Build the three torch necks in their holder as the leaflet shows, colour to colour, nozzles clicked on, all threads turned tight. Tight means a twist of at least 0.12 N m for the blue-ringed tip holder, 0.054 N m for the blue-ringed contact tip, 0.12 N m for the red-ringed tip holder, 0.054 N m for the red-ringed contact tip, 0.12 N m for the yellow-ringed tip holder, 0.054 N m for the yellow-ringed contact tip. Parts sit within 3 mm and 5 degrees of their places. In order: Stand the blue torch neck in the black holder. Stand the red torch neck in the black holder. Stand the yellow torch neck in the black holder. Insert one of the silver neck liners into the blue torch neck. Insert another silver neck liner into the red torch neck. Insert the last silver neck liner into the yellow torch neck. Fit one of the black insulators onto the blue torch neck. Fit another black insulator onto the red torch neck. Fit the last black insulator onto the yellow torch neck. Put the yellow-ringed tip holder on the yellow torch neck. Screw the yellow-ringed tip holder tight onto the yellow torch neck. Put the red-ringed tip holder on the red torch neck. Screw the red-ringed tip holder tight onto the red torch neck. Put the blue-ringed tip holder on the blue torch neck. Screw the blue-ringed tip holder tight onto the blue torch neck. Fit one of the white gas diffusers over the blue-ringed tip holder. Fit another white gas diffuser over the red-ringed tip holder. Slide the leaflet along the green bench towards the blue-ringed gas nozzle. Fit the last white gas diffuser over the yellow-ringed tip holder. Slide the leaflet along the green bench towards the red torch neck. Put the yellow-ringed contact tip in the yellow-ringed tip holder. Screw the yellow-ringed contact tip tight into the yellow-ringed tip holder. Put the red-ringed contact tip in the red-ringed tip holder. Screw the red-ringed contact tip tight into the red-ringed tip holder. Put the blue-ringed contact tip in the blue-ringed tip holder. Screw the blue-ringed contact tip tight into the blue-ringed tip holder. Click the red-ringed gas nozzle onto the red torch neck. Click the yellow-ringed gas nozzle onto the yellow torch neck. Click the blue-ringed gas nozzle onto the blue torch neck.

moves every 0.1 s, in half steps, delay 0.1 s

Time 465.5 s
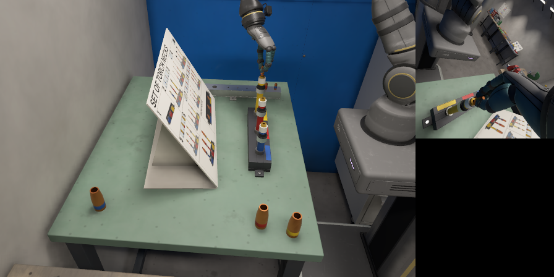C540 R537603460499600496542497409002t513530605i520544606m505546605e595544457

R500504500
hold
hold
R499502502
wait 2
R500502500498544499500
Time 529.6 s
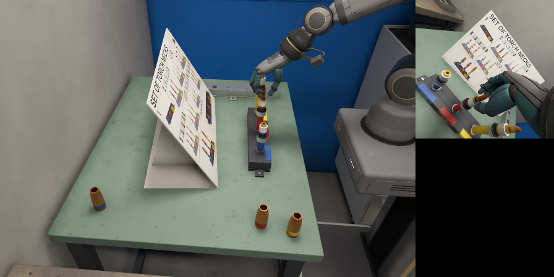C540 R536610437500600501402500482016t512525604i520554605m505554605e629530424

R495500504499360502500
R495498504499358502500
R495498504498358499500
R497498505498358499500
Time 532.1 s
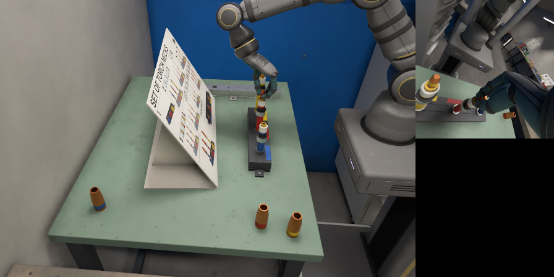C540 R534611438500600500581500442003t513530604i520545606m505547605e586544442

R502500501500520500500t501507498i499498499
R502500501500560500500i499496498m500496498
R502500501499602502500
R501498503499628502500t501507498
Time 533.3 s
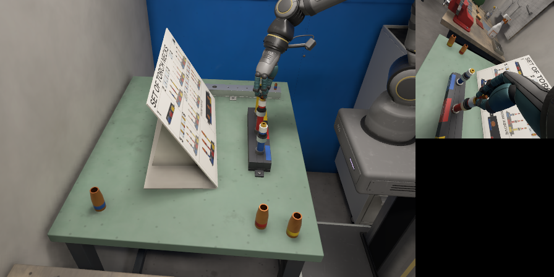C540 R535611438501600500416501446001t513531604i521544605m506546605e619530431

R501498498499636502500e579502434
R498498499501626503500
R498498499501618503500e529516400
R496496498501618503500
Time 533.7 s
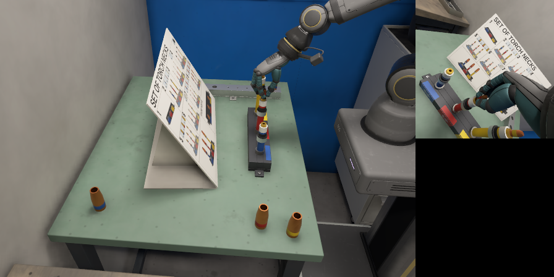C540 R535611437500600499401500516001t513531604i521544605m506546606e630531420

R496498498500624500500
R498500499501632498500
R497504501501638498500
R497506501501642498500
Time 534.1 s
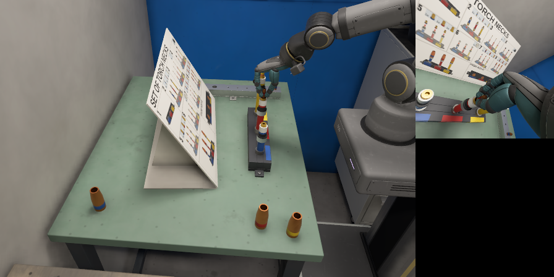C540 R535610437500600500430500572001t513531604i521544605m506546606e625541393

R497506501500642500500
R497504501500640500500
R498502504500640500500
R498500504500640500500
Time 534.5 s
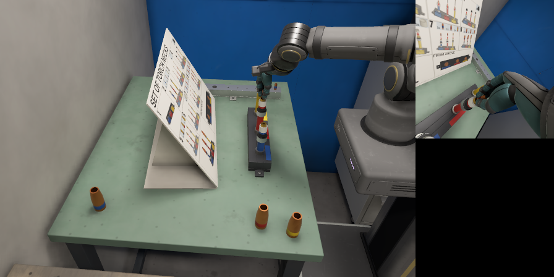C540 R535611437500600500504500600001t513531604i521544605m506546606e608558378

R498500504500638500500
R499500502500604500500
R499500502t502509497i499497499m499494497
hold
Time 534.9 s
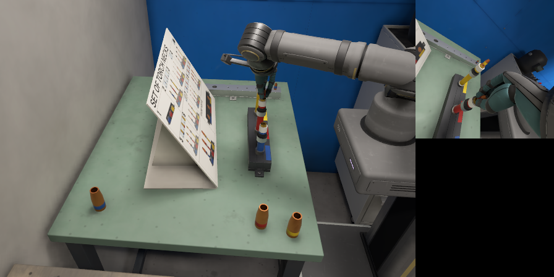C540 R535611437500600501564499577001t513531604i521544605m505546605e591566381

hold
R499498502499500502500
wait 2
R499498502497454501500t500505498i499498499m500497498
R500498500497410501500t500501500i500499500m500499500
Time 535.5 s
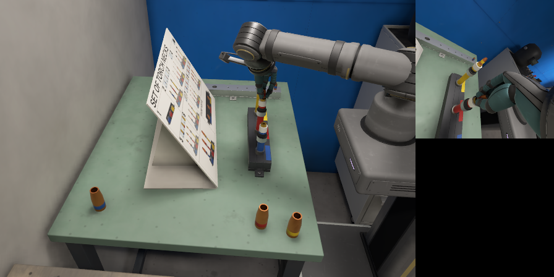C540 R535611437500600501565499576001t514532604i521544605m505546605e591566381

R501498498498372499500t500499500i500501500m500501500
R503498499500362500500t500499500i500501500m500502500
R502498501500358500500t499498500i500502500m500503500
R501498503500358500500t500497500i500502500m500504500
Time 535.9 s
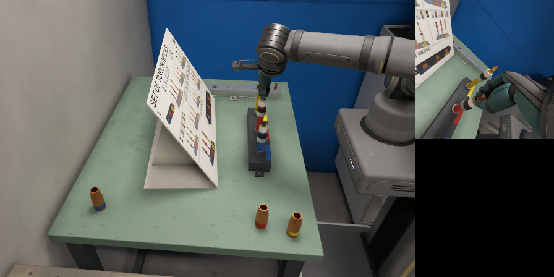C540 R535611437500600500504500600004t514530604i521546606m505547605e610556379

R501496503499356502500t499495500i500507499m500506500
R501498503499358502500
R501500503499364502500t499498500i499505500
R501504503502372501500
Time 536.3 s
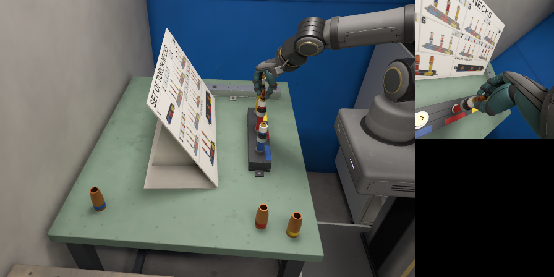C540 R535610437500600499424500564015t513525604i521553605m505553605e627538398

R501506503502378501500m501501500
R500510504503384499500
R500508504501384498500
R499506506501380498500
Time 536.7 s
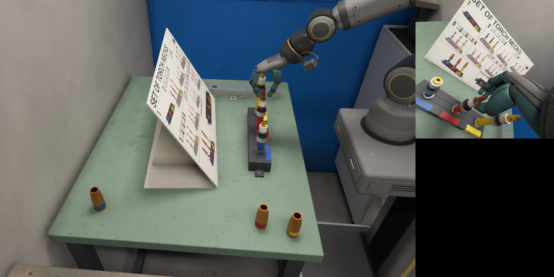C540 R536611437501600500400501502016t513525604i520554605m506554605e630530422

R497500505500372500500
R495498504499366502500
R495498504499362502500
R496498503499360502500
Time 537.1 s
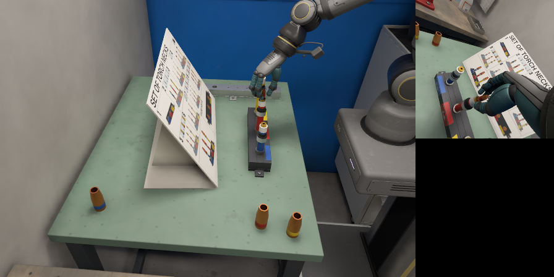C540 R535611437501600500425501434016t513525604i520554605m506554605e618530432

R498498504499360502500e394526552
R498498504498360499500
R498500504498360499500
R498500504500360500500
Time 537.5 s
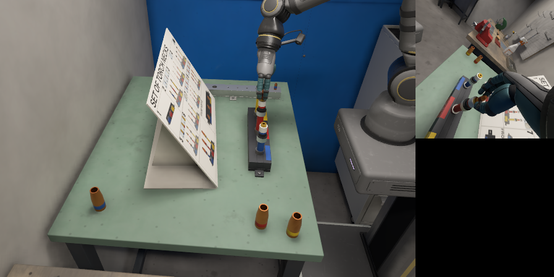C540 R535611438500600500485500401016t513525604i520554605m506554605e601535440

R499500502500360500500
R499498502500360500500
R498498499501372498500
R497498501501410498500
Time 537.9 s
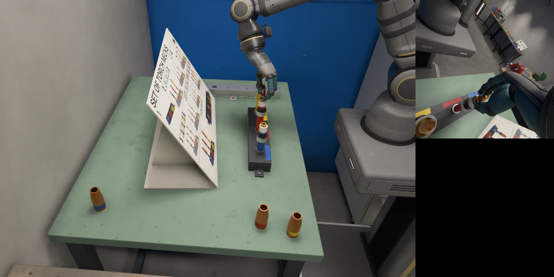C540 R535611438499600500561500421016t513525604i520554605m506554605e589542442

R498500499
hold
hold
hold
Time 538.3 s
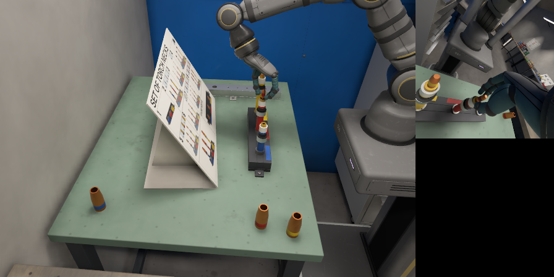C540 R535611438500600500582500442016t513525604i520554605m506554605e586544442

Rt500503500i500497500m500497500
Rt500504500i500495500m500496500
Rt500504500i500495500m500496500
Rt500504500i500495500m500495500
Rt500504500i500494500m500496500
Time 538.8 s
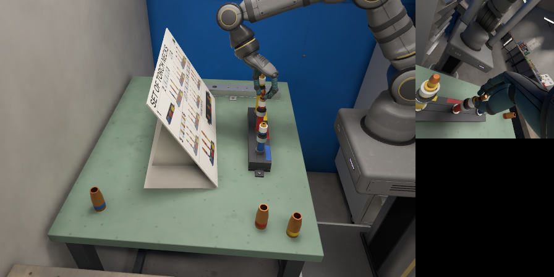C540 R535611438500600500582500442007t513529604i520549606m506549605e586544442

Rt500504500i500494500m500495500
Rt500501500i500497500m500499500
Rt501505498i499498498m499498498
Rt501509497i498497498m499497498
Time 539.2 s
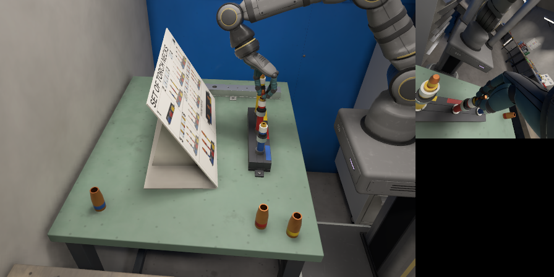C540 R535611438500600500582500442004t513530605i521545606m506547605e586544442

Rt501511496i498496498m499496498
R499498502500510500500
R501498503500548500500i499494498m500495498
R501500503500590500500
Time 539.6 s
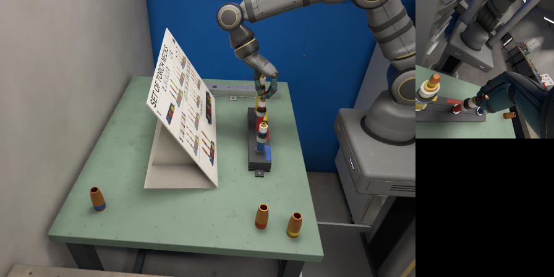C540 R534611438500600500580500440002t512532604i520546606m505547605e587543442

R504498502500622500500
R502498501499636502500
R502498501499640502500
R502498501499642502500
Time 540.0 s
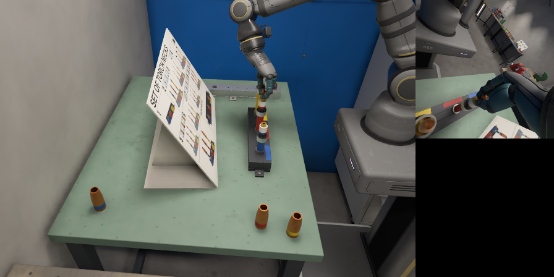C540 R535611438500600501526501404001t512532604i520545605m505547605e598537441

R502498501497642501500
R502498501497640501500
R502498501499640502500
R502500501500638500500
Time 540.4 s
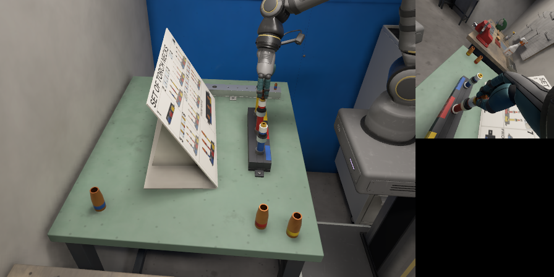C540 R535611438500600500440500420001t512532604i520545605m505547605e614531434

R500500500500638500500
R500498500500634500500
R498498499499626502500e563506434
R498498499501618503500
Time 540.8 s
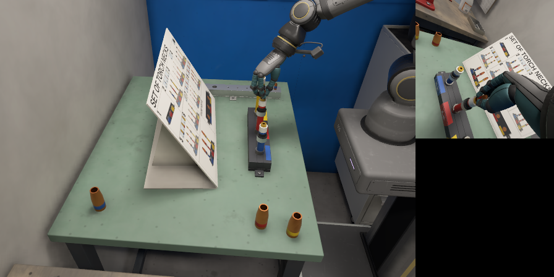C540 R535611438501600500403501476001t512532604i520545605m505547605e628530425

R496496498501616503500
R496496498502618501500
R496498498502626501500
R497500501500632500500
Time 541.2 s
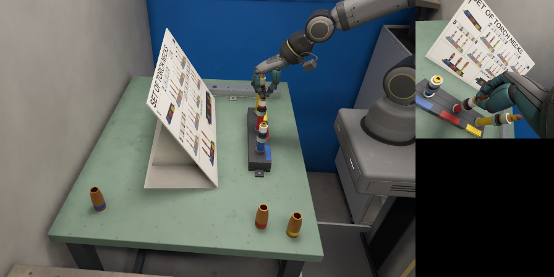C540 R535610437500600500413500549001t512532604i520545605m505547605e629534406

R497504501500638500500t503509497m500494497
R497506501500640500500e409602371
R497504501500642500500
R497504501500640500500
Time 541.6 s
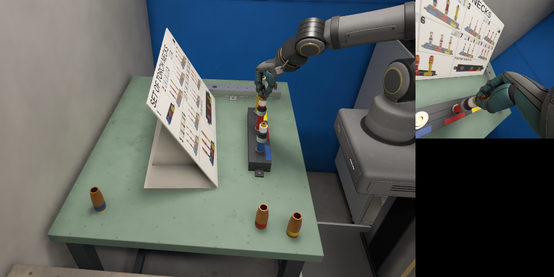C540 R535611437500600500474500597002t512532604i520545605m506547605e616550383

R499502502500640500500
R499500502500640500500
R499500502498624499500
R499500502498582499500
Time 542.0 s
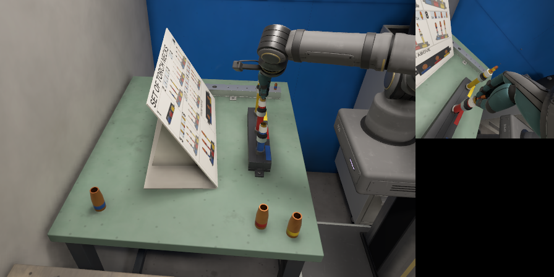C540 R535611437500600501543499590001t512532604i520545605m506547605e596562381

hold
R499498502
hold
hold
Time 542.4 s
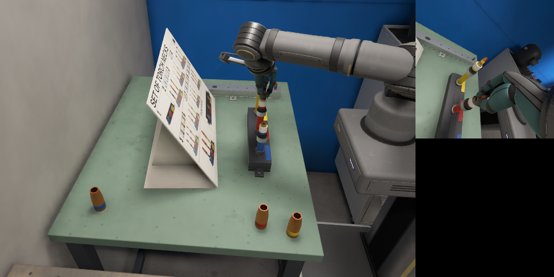C540 R535611437501600500565499576001t512532604i520545605m506547605e591564383

R499498502499454502500t502508497i499496498m499495498
R499498502499410502500t501503499i500498499m500498499
R503498499499372502500t500499500i500501500m500501500
R503496499500360500500i500501500
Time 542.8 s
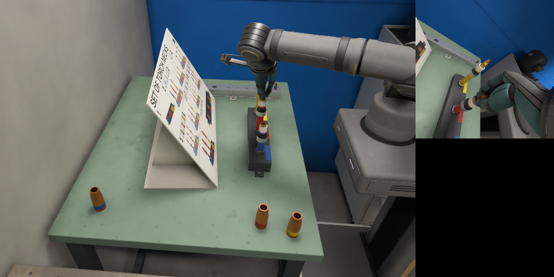C540 R535611437500600500542500591002t513531604i521546605m505546604e600560380

R502496501500358500500t499498500i499501500m500503500
R501496503500358500500t499498500i499502500m500503500
R501498503500358500500t499496500i500505500m500505500
R501498503500358500500t500496500i500507500
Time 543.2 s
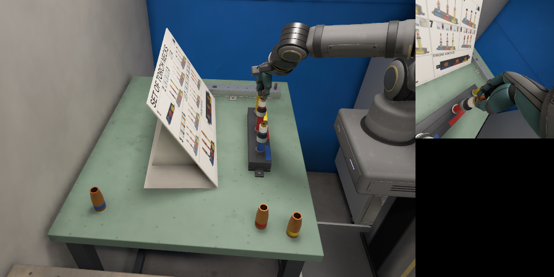C540 R535610437500600500455500589009t512528604i520549605m505550605e620546387

R501502503500366500500i500505500
R501504503500374500500m500502501
R501508503500382500500
R500508504500388500500
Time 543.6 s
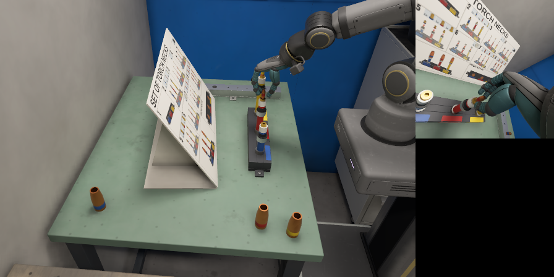C540 R535610437500600500406500535016t512525604i520554605m505554605e630532413

R500508504501390498500
R499506506501384498500
R497502505502376501500
R497498505499368502500
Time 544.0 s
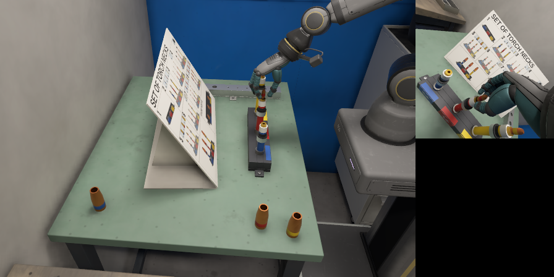C540 R536611437502600500404502471016t513525604i520554605m505554605e626530428

R495496504498362504500
R496496503499360502500
R498498504499358502500
R498500504500360500500e394532545
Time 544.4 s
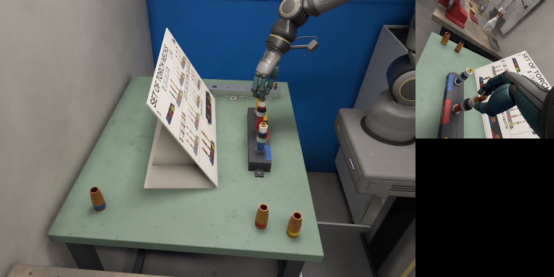C540 R535611437500600501444500417016t513525604i520554605m505554605e610532435

R498500504498360499500
R498500504499360497500
R499500502501360498500
R499500502500360500500
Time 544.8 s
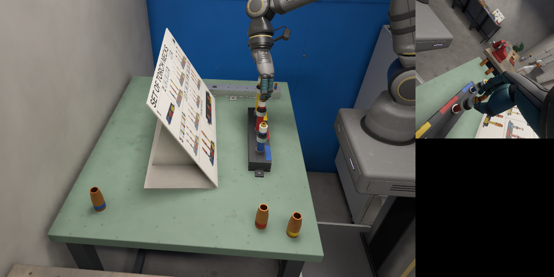C540 R535611438500600500522500402016t513525604i520554605m505554605e594538441

R498500499500366500500
R497498501500402500500
R498498499501446498500
hold
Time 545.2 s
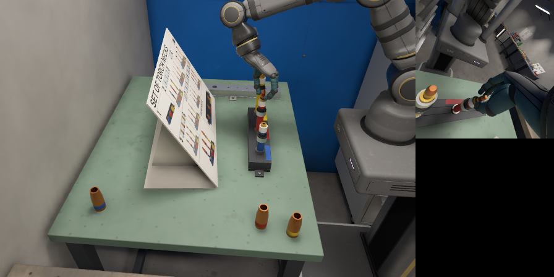C540 R534611438500600500581500441016t513525604i520554605m505554605e586543441

hold
hold
Rt500502501i500497500m500497500
Rt500504501i500494500m500494500
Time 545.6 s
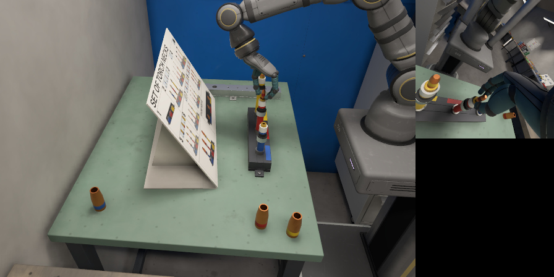C540 R535611438500600500582500442015t512525604i520553606m505553606e586544440

Rt500505500
Rt500506500i500494500m500494500
Rt500506500i500494500m500494500
Rt500504500i500494500m500494500
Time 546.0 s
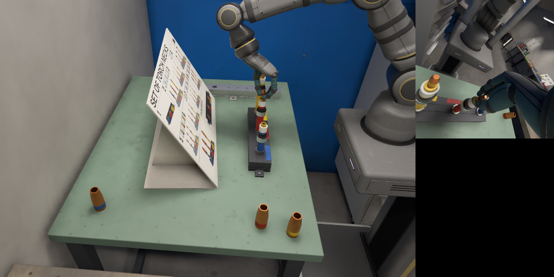C540 R535611438500600500581500442004t513530605i520547606m506547606e586544440

Rt500504498i499498498m500498498
Rt501509496i499497498m499497497
R499500502500504500500t502513494i499497497m499496496
R501500503500538500500t502512496i499496498
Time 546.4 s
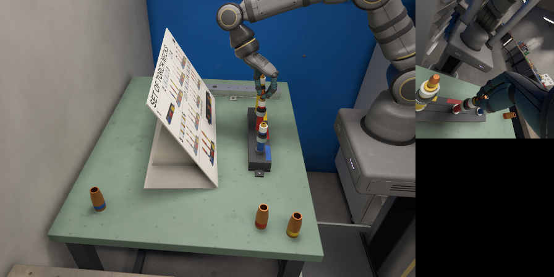C540 R535611438500600500581500442002t513532604i520546605m505547605e586544440

R501500503500582500500t501509497
R501498503499620502500t500506498i499496499m500496498
R502498501499636502500t501507498
R502498501499640502500t501508497i499495498m500495498
